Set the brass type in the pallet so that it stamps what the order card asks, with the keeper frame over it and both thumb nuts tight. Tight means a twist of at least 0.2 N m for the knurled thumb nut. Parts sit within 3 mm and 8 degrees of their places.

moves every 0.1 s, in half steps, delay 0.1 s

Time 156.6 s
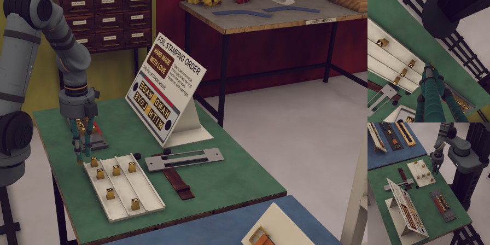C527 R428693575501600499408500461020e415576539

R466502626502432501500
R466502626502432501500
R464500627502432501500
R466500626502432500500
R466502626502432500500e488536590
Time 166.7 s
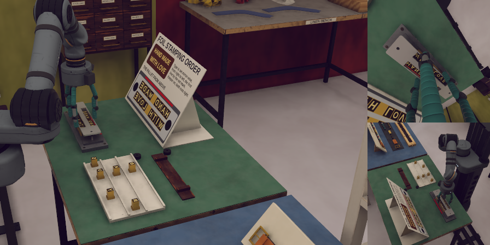C527 R414699640500600500409500459083e414594590

hold
hold
hold
R501500498
R503500497500498500500
R501502498
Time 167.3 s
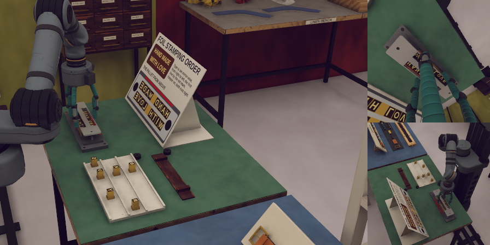C527 R415699640500600500409500460083e414594590

R500504500
R500506500
R500506500
R500506500
R500508500
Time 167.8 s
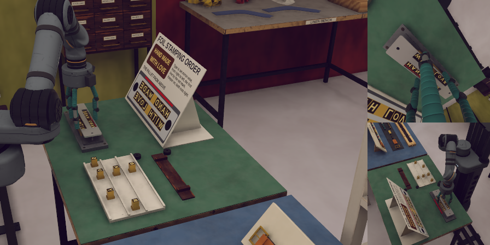C527 R415700639500600500409500459083e414595591

R500508500
R500506500
R500508500
R500510500
R500512500
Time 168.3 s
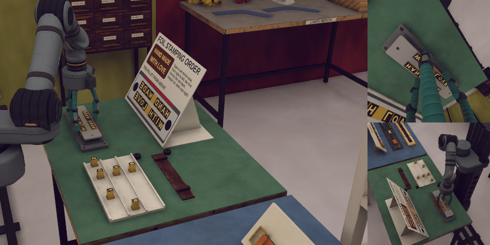C527 R415702639500600500409500459083e414596591

R500510500
R500508500
R500506500
R500504500
hold
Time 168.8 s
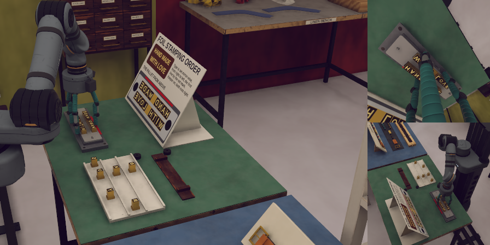C527 R415705639500600500409500459083e414597592

hold
R500500498500500500514
R500500498500500500512
hold
hold
hold
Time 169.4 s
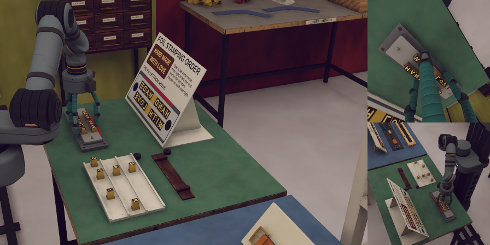C527 R415705639500600500409500459094e414597592

hold
R500498500
R500488500
R500476500
R504464499
R511458493500498500500
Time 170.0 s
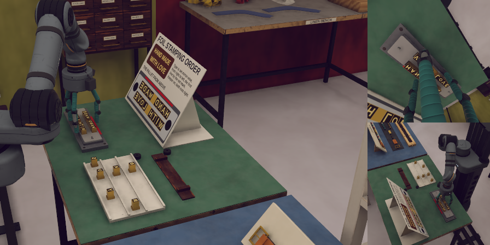C527 R415702639500600500409500459095e414596591

R535472477498496500500
R562490458498494500460
R586498441500492500460
R600500429500490500460
R607500426500488500460
